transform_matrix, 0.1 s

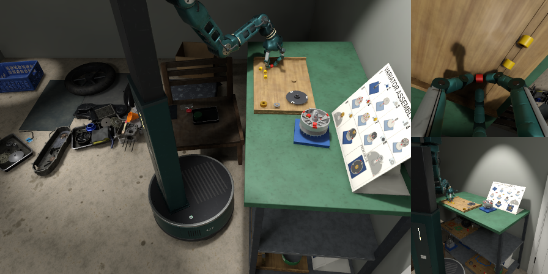R 564 88 32, 0 0 -100, -85 53 0, 28, tips 0 -22 152, 20 11 153, -20 11 153. Base. Camera -290 -1075 964, 25 65 -72, 91 -42 -6
matrix: -0.532 -0.847 0.001 0.564 -0.847 0.532 -0.004 0.088 0.003 -0.003 -1.000 0.032; gripper: 0.028; thumb: 0.000 -0.022 0.152; index: 0.020 0.011 0.153; middle: -0.020 0.011 0.153
base: 0.000 0.000 0.000

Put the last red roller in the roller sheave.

matrix: -0.533 -0.846 0.002 0.564 -0.846 0.533 -0.003 0.089 0.002 -0.003 -1.000 0.032; gripper: 0.026; thumb: 0.000 -0.014 0.152; index: 0.014 0.007 0.153; middle: -0.027 0.015 0.152
